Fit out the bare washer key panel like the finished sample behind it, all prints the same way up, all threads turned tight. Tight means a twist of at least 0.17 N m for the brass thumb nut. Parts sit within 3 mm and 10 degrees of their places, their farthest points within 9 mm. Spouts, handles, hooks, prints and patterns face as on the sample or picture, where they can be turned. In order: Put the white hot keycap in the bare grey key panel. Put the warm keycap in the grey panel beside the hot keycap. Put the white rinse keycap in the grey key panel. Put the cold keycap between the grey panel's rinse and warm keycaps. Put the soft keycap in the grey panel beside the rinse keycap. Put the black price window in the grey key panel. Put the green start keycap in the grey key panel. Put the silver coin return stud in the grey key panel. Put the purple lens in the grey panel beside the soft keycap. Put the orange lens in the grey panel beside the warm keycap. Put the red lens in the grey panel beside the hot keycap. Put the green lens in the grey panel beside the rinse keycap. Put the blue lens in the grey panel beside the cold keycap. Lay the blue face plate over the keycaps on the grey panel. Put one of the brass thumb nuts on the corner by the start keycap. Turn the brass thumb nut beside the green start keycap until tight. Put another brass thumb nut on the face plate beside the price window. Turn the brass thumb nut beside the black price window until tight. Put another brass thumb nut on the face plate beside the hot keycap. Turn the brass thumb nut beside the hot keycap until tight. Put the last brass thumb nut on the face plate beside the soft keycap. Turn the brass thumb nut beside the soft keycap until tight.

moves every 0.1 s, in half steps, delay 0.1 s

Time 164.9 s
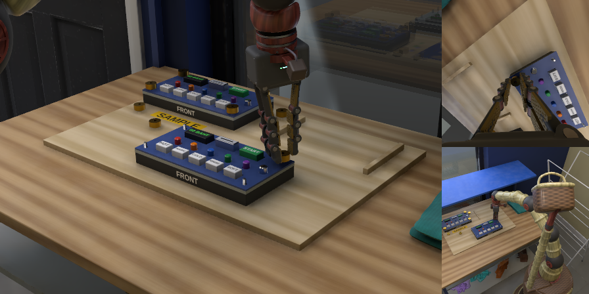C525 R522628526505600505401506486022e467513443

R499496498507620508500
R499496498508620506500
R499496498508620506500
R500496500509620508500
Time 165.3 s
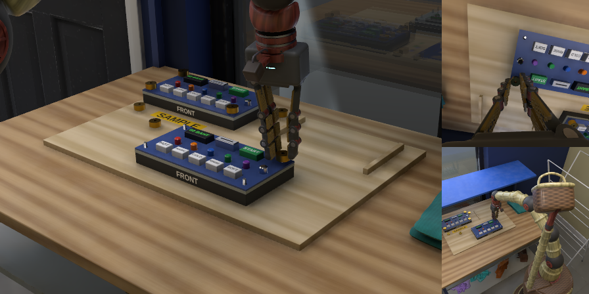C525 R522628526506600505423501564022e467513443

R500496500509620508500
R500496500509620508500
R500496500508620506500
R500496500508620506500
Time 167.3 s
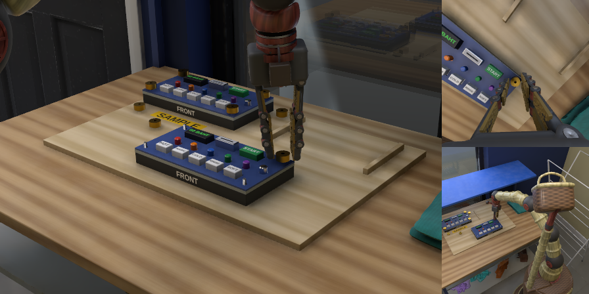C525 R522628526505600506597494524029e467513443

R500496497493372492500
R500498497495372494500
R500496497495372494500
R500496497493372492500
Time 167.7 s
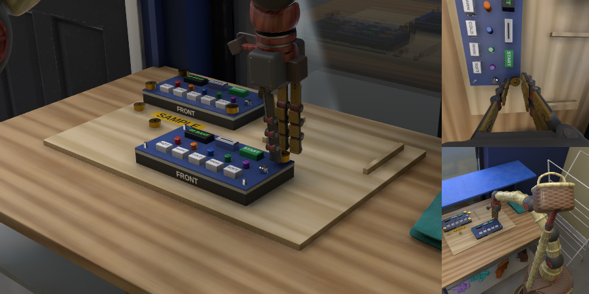C525 R522628526505600506543493590029e467513443

R500496497493372492500
R500496497493372492500
R500496497493372492500
R500496497493370492500
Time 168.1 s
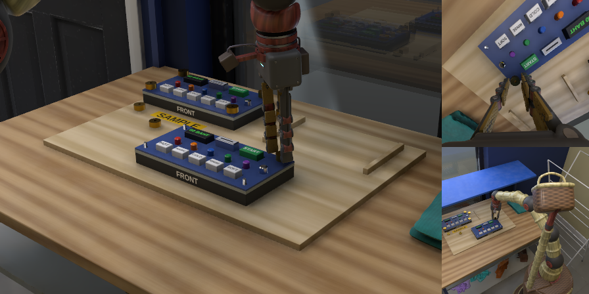C525 R522628526505600506457497590029e467513443

R497496497492370494500
R500496497492372494500
R499496498493372492500
R500498497493372492500
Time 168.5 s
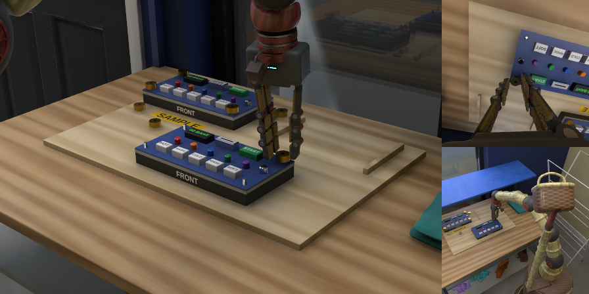C525 R522628526505600505403503522029e467513443

R499496498493372492500
R499496498493372492500
R499496498495372494500
R499496496493372492500
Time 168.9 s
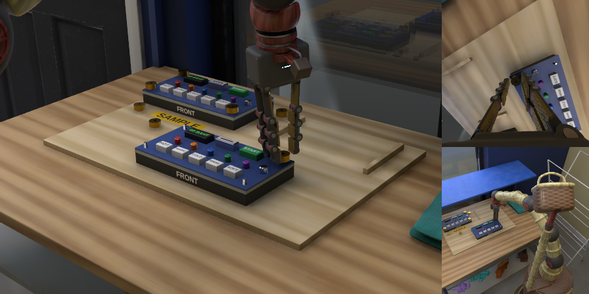C525 R522628526505600506422507438029e467513443

R500496497493372492500
R499496498493372492500
R499496498492372494500
R500496497493372492500
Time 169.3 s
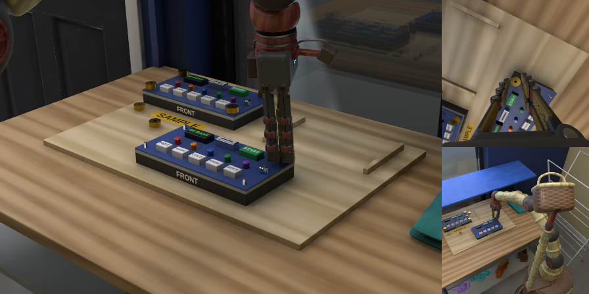C525 R522628526505600505499505400029e467513443

R500496497495376494487
R499496496496402495500
R497496497497432497500
R499496498499466498500
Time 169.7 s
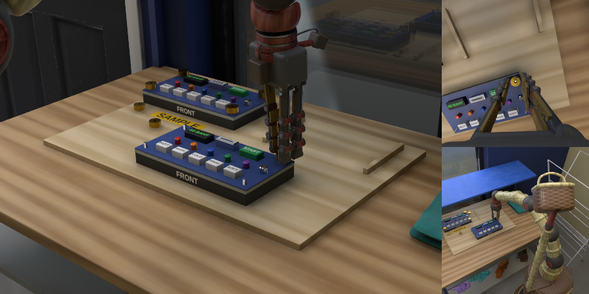C525 R522628526505600506563501422029e467513443

hold
R500496497500498500500
hold
hold
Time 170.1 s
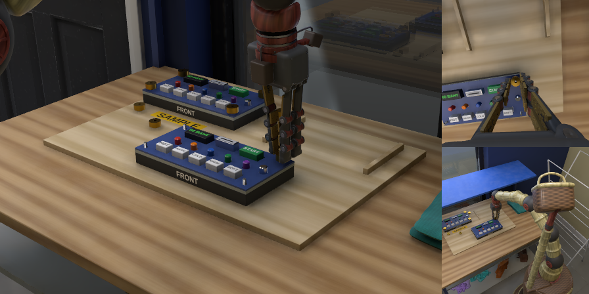C525 R522628526504600506568501426022e467513443

R500496497500500500492
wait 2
R500496497501524502500
R500498497503552503500
R500498497505582503500
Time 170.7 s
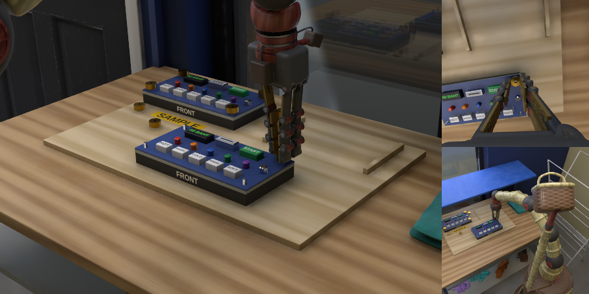C525 R522628526504600505560502420022e467513443

R500498497507604505500
R500496497508616506500
R500496497507620508500
R499496496507620508500
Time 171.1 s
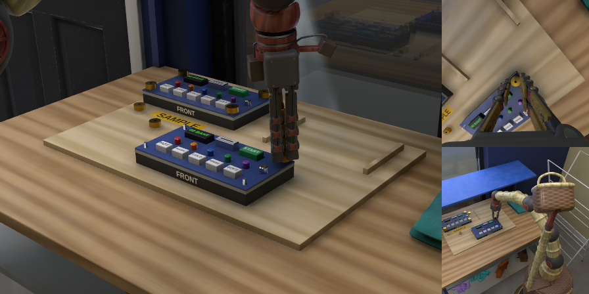C525 R522628526505600505493506400022e467513443

R499496496508620506500
R499496496508620506500
R497496497507620505500
R499496498505620506500
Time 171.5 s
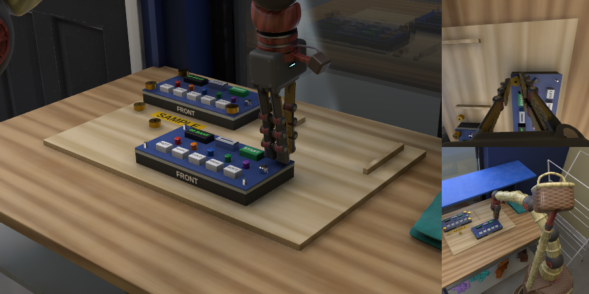C525 R522628526505600506421507439022e467513443

R499496498507618508500
R499496498509620508500
R499496498508620506500
R499496498507620508500
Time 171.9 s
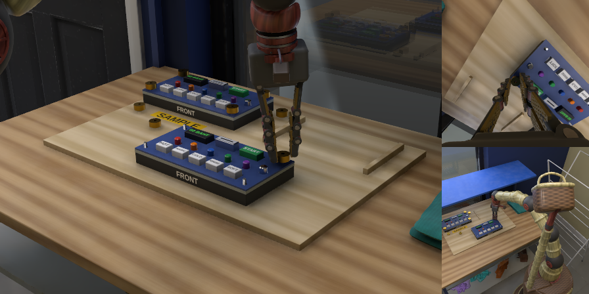C525 R522628526505600506402504517022e467513443

R499496498507620508500
R499496498509620508500
R499496498509620508500
R500496500509620508500
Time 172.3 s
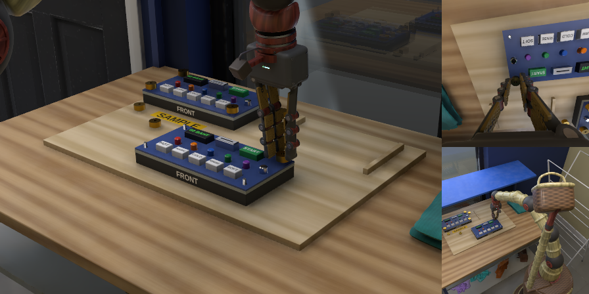C525 R522628526505600505446499584022e467513443

R500496500508620506500
R500498500508618506500
R500498500510618505500
R500498500510620505500
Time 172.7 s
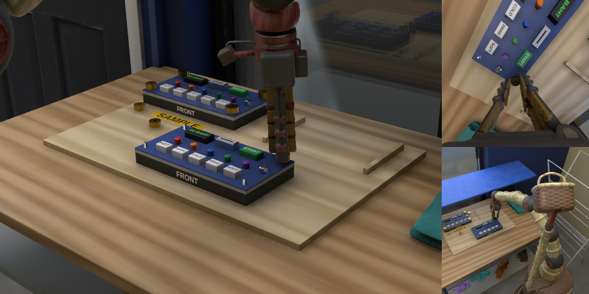C525 R522628526505600504526495596022e467514443

R502498499510620505500
R502498499510620505500
R502498499510620505500
R502498499507620505500
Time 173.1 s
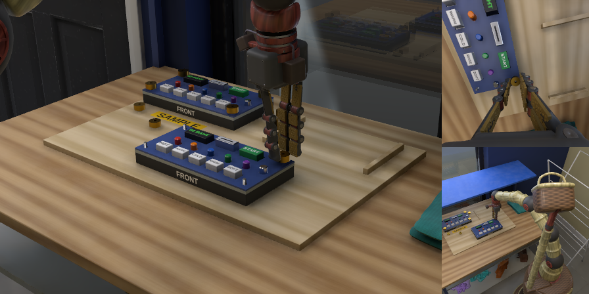C525 R522628526504600505589494545022e467514443

R502498499507616505510
R502498499507592505507
R500496497505564503500
R500496497501528502500
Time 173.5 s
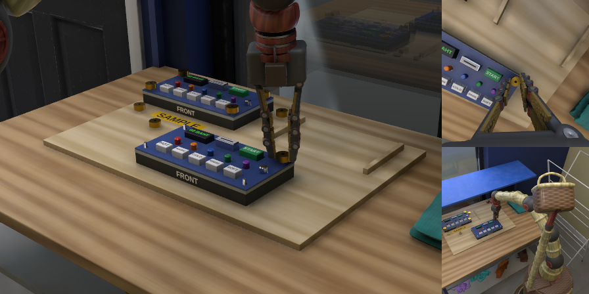C525 R522628526505600506597497476025e467513443

R499496496500498500500
R497496497499470498500
R499496496497448497500
R500496497496418495500
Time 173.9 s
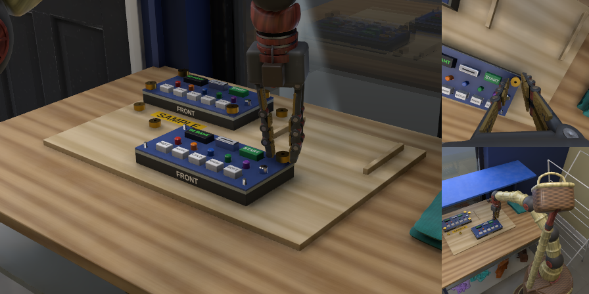C525 R522629526505600505598497481029e467513443

R500496497495394494500
R500496497495382494500
R500496497495380494500
R500496497495378494500
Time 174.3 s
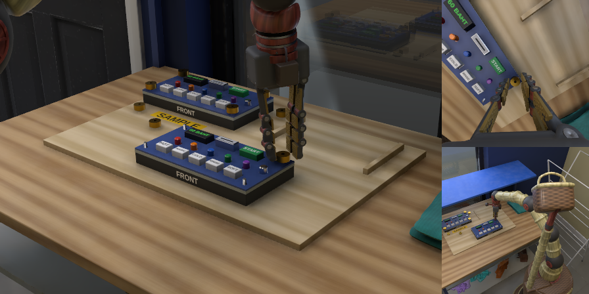C525 R522628526505600505586493551029e467513443

R500496497493378492500
R497496497493380492500
R497496497493380492500
R500496497495380494500
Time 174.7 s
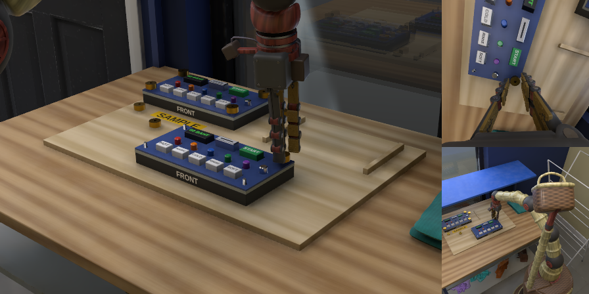C525 R522628526505600506519494598029e467513443

R500496497495378494500
R500496497493378492500
R500496497493380492500
R499496498492380494500
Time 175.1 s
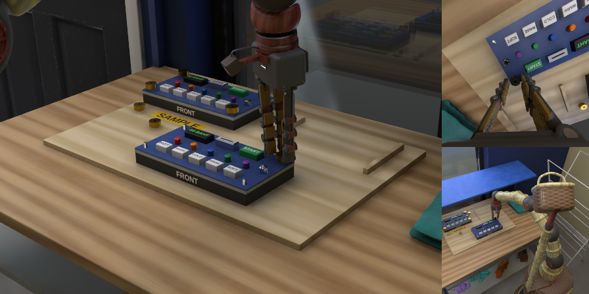C525 R522628526505600506439498580029e467513443

R500496497492380494500
R499498498495378494500
R500496497495378494500
R500496497495380494500
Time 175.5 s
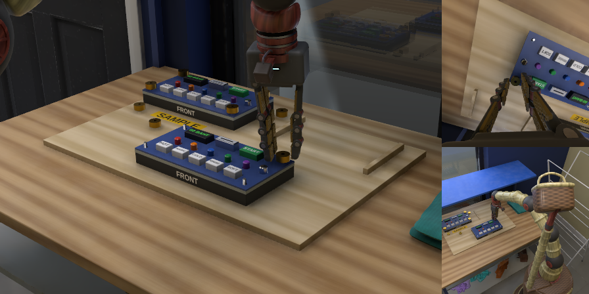C525 R522629526504600506400504508029e467513443

R500496497493384492487
R499498498495406494500
R499496498497434497500
R499496498499466498500
